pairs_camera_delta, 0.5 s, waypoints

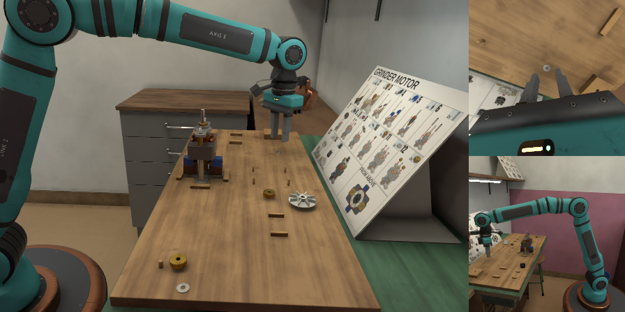R 129 -58 917, -3 93 37, -61 -31 73, 33. Camera 357, 2 -93 -38

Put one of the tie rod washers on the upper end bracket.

position x=+1 y=+19 z=+9 rotation rx=+0.1 ry=+0.1 rz=-0.2
